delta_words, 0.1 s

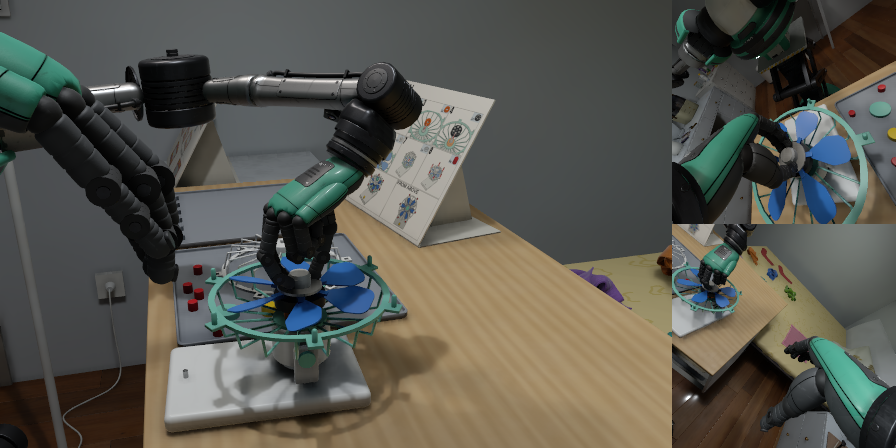R -150 120 273, 0 100 0, 92 0 40, 96, tips 15 -12 123, 21 106 124, 4 106 125, -13 107 122, -28 104 102. L -43 297 650, -1 100 -1, 90 1 44, 21, tips 17 -28 124, 24 -64 125, 6 -64 126, -10 -42 56, -22 -41 51. Base. Camera 442, 0 34 94, 100 1 0

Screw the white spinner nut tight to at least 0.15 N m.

R right 0t500500500i500500500r500500500 L away 1 tipaway 1 ccw 22 open 2t499502500i499498500m500498500r500499500l501501501 B500500500
